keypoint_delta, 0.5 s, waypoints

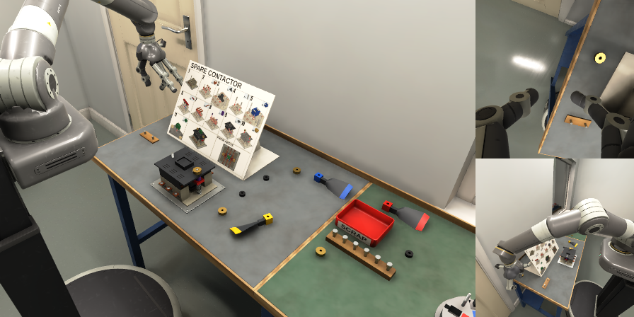R -353 691 1441, 1 100 -2, 87 -1 -50, 50, tips 0 -38 176, 30 124 157, 0 36 178, -30 125 157. Base. Camera 831, -1 60 80, 100 1 0

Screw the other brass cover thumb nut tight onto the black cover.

R625580483484500466512502540t500499500i500500500m500500500r500501500
